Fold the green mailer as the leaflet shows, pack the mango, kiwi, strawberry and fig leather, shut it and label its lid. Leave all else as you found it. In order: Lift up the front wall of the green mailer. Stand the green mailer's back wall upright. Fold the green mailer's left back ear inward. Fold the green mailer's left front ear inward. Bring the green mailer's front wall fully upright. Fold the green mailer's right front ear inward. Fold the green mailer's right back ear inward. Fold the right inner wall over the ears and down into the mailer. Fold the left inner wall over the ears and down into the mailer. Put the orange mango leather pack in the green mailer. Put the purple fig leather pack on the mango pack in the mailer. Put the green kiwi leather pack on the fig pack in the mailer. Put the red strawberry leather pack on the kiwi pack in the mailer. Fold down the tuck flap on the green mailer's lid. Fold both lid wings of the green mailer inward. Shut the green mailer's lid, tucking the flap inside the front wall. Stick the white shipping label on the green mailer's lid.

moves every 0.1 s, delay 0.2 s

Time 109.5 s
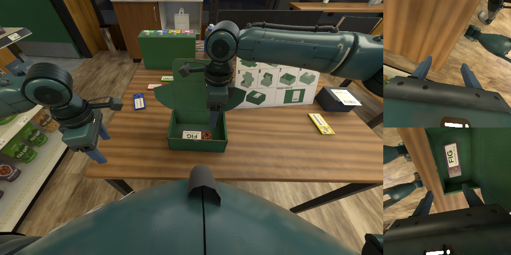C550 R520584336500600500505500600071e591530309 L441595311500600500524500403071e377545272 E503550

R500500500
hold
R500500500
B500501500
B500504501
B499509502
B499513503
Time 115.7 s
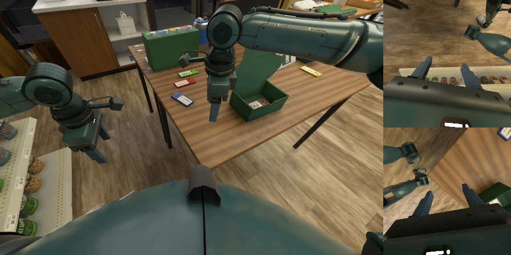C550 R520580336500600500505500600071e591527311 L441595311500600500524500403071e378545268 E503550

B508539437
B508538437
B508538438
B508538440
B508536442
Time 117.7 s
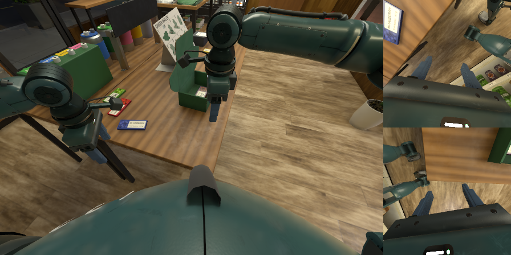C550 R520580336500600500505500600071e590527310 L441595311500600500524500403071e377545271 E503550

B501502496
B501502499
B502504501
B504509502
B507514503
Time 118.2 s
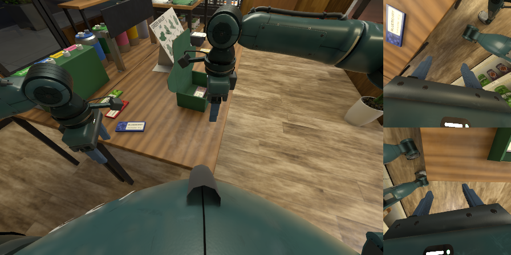C550 R520580336500600500505500600071e590527309 L441594311500600500524500403071e377545272 E503550

B509518504
B511521505
B513524506
B515528506
B516531507
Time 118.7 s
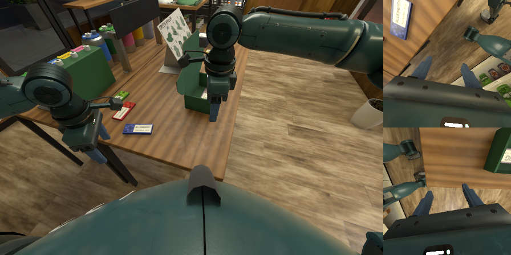C550 R520580336500600500505500600071e590527309 L441595311500600500524500403071e377545272 E503550

B517533507
B518535508
B518536508
B519538508
B520538508
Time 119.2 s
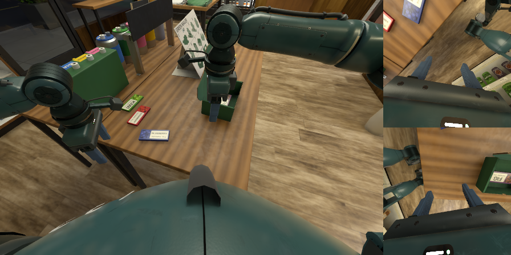C550 R520580336500600500505500600071e592527308 L441594311500600500524500403071e379545271 E503550

B520538509
B519538509
B519537508
B518536508
B517533507
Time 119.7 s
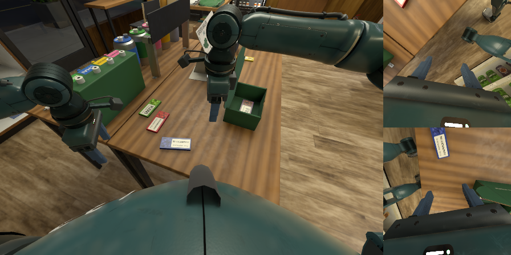C550 R520580336500600500505500600071e593527308 L441595311500600500524500403071e379545271 E503550

B516531507
B515529506
B514526506
B512522505
B510518504
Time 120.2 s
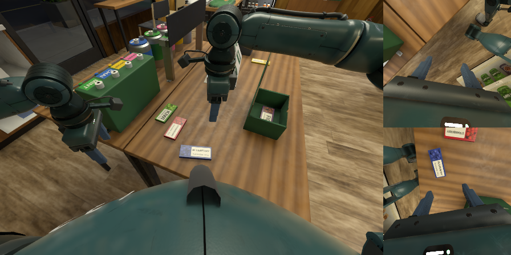C550 R520580336500600500505500600071e590527309 L441595311500600500524500403071e377545272 E503550

B507515503
B505511503
B503506502
hold
hold
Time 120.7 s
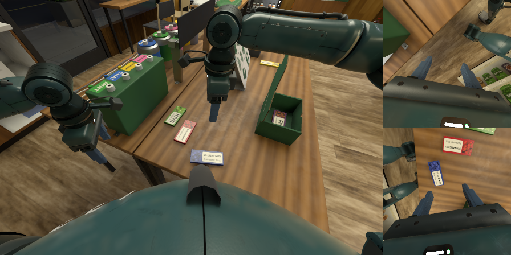C550 R520580336500600500505500600071e591527309 L441595311500600500524500403071e377545272 E503550

hold
hold
R499501501500499500500
R495506504500492500500
R491512507500485500500
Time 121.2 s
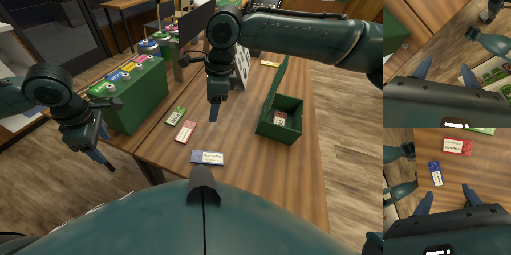C550 R520580336500600500505500600071e590527309 L441595311500600500524500403071e377545272 E503550

R489515509500483500500
R489516510500482500503
R489515510500482500500
R489515510500482500500
R488515510501482500500
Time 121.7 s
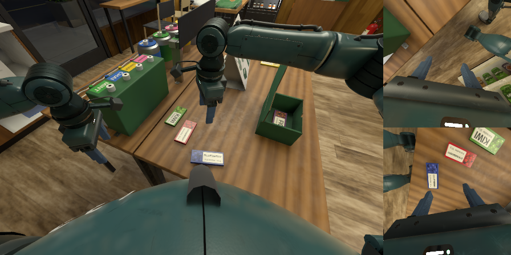C550 R515586340500600500477500597074e585531311 L441595311500600500524500403071e377545272 E503550

R488515509500482500500
R489515509500482500500
R489515509500482500500e486506503
R489515510501482500500e485504503
R489514510501482500506
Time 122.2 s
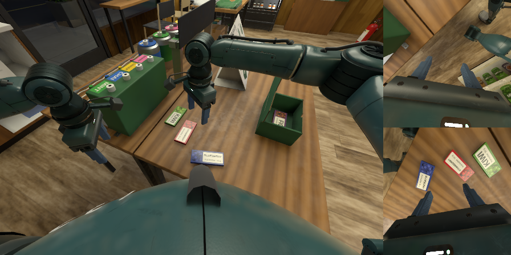C550 R509595345500600499445500584074e578536314 L441595311500600500524500403071e377545272 E503550

R489515509500482500500
R489515509500482500500
R489515510500482500500
R488515510500482500500
R488515509500482500500
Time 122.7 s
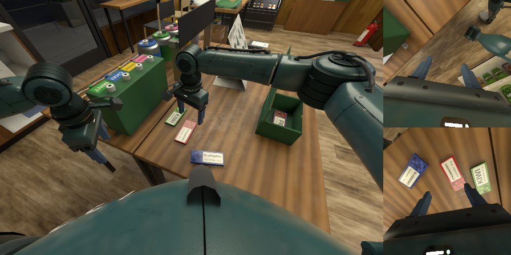C550 R503603350500600500420500560080e569540315 L441594311500600500524500403071e377545272 E503550

R489513509501483501500
R494508505501490501500
R498503502
R500500500500499500500
R500500500
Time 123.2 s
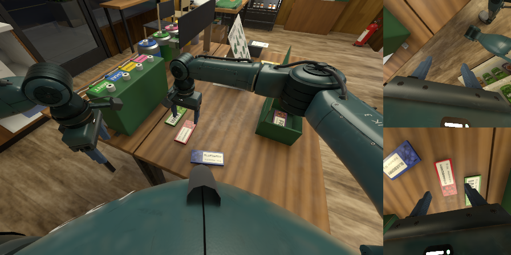C550 R498609354500600500407500538080e562544315 L441594311500600500524500403071e377545272 E503550

hold
R500502500
R501515500
R502530500
R502535500e496516498
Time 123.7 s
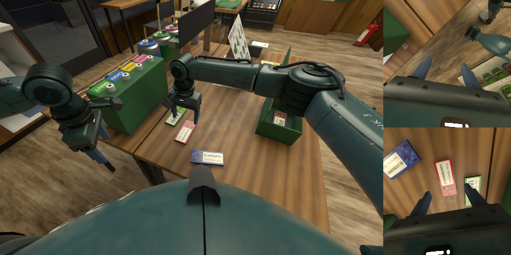C550 R498610354500600500407500537080e561545315 L441594311500600500524500403071e377545272 E503550

R501531500500500500497e495513498
R500524500
R500519500500500500497
R500513500
R500509500501500500497
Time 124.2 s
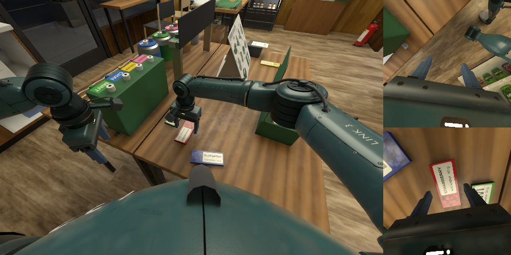C550 R498626354500600499407500537074e559552314 L441595311500600500524500403071e377545272 E503550

hold
R500501500500500500497
hold
R500500500500500500497
hold
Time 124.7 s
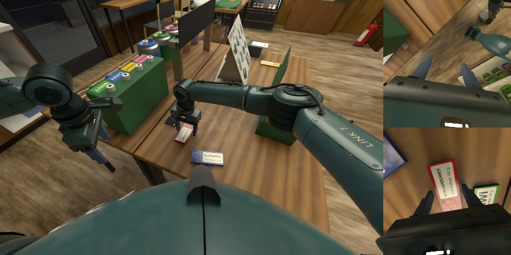C550 R498629354500600500407500537068e559555313 L441595311500600500524500403071e377545272 E503550

R500500500500500500497
hold
R500500500500500500497
hold
R500500500500500500497
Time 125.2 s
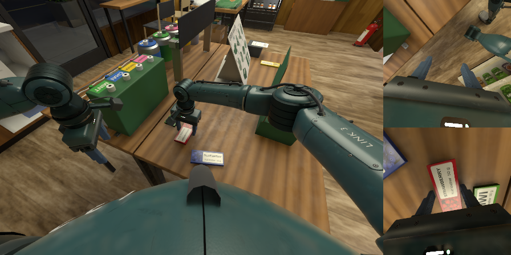C550 R498629354500600500407500537062e559555313 L441595311500600500524500403071e377545272 E503550

hold
R500500500500500500497
hold
R500500500500500500497
hold
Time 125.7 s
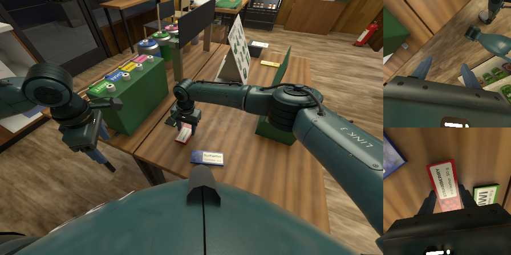C550 R498629354500600500407500537054e559555313 L441595311500600500524500403071e377545272 E503550

R500500500500500500497
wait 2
R500495500500500500497
R500488500
R500480500
R500473500 L502501503500499500500
R500467500 L512504519500493500500
R503464500e508478503 L524507535500486500500
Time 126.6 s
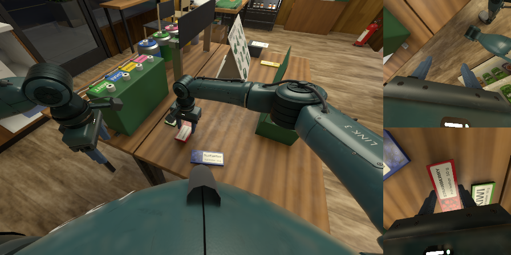C550 R498624354500600500407500537053e560552314 L441595311500600500524500403071e377545272 E503550

R517471499 L530509543500483500500
R531480498 L530509544500483500504
R538485497 L530509545501483500500
R538486498 L530510545501483500500
R538486498 L530510544500483500500
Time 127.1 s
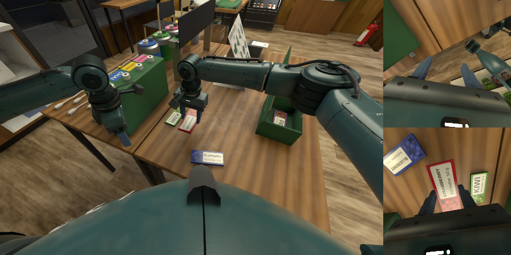C550 R505609354500600500407500537053e569543315 L452598328500600499546499411074e388551290 E503550

R535487498e530490493 L529509544500483500500
R522492498 L530509544501483500500
R508497499 L530509545501483500505
L530510545501483499500
L529510545501483499500e547497520
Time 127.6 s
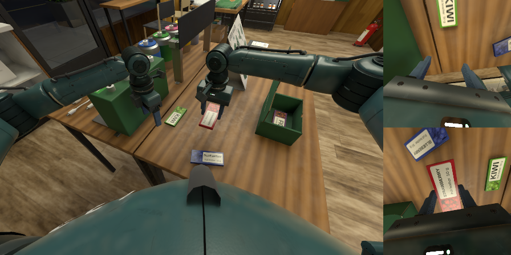C550 R523602353500600500407499537053e586539312 L468604352500600499572500430075e409556307 E503550

L529509544501483500500
L528508542501485500500
L518505527501490500500
L506502510
hold
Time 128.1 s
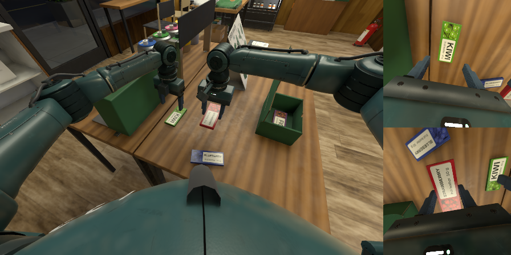C550 R524602353500600500407500537053e586539311 L484609376500600499589500455080e437554318 E503550

hold
L500516503
L499531504
L499535504
L499530503500500500497
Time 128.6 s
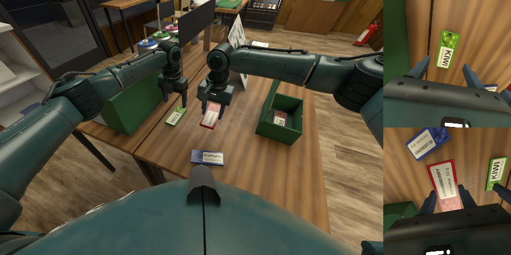C550 R523602353500600500407500537053e586539312 L485611379500600500591500458080e441555318 E503550

R500500500 L500525501
L500520501501500500497
L500513501
L500508500500500500497
hold
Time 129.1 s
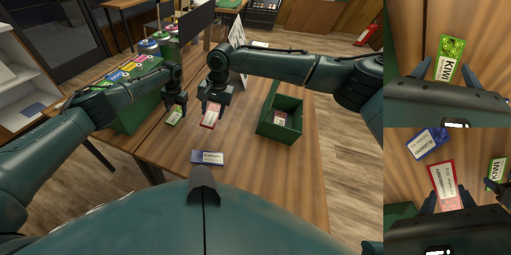C550 R523602353500600500407500537053e586539311 L485627380500600500591500458074e446562317 E503550

L500501500500500500497
hold
L500500500500500500497
hold
L500500500500500500497
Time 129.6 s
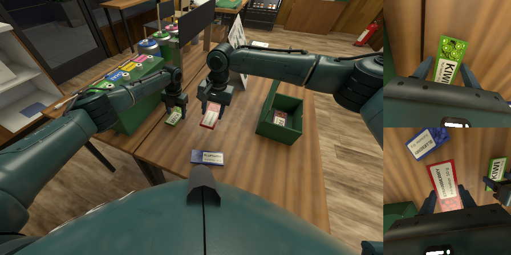C550 R523602353500600500407500537053e586539311 L485629380500600500591500458068e446562316 E503550

hold
L500500500500500500497
hold
L500500500500500500497
hold
